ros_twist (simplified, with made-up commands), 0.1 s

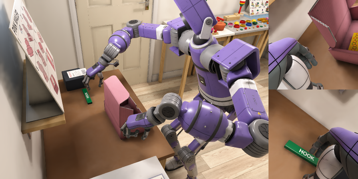R 561 -265 859, 7 0 -100, 100 -1 7, 48, tips 15 15 124, 24 78 125, 6 78 125, -10 40 66. L 518 198 912, 3 -3 -100, -79 61 -4, 42, tips 15 -18 124, 23 -75 125, 6 -75 125, -10 -41 66. Base. Camera 765 691 1538, -35 -73 -59, -91 41 2

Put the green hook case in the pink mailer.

right_twist: {linear: {x: 0.074, y: 0.003, z: -0.038}, angular: {x: 0.00, y: 0.00, z: 0.00}}
right_gripper: {position: 0.048}
right_thumb: {thumb_x: 0.000, thumb_y: 0.000, thumb_z: 0.000}
right_index: {index_x: 0.000, index_y: 0.000, index_z: 0.000}
right_middle: {middle_x: 0.000, middle_y: 0.000, middle_z: 0.000}
right_ring: {ring_x: 0.000, ring_y: 0.000, ring_z: 0.000}
left_twist: {linear: {x: 0.000, y: 0.000, z: 0.000}, angular: {x: 0.00, y: 0.00, z: 0.00}}
left_gripper: {position: 0.042}
left_thumb: {thumb_x: 0.000, thumb_y: 0.000, thumb_z: 0.000}
left_index: {index_x: 0.000, index_y: 0.000, index_z: 0.000}
left_middle: {middle_x: 0.000, middle_y: 0.000, middle_z: 0.000}
left_ring: {ring_x: 0.000, ring_y: 0.000, ring_z: 0.000}
cmd_vel: {linear: {x: 0.000, y: 0.000}, angular: {z: 0.00}}
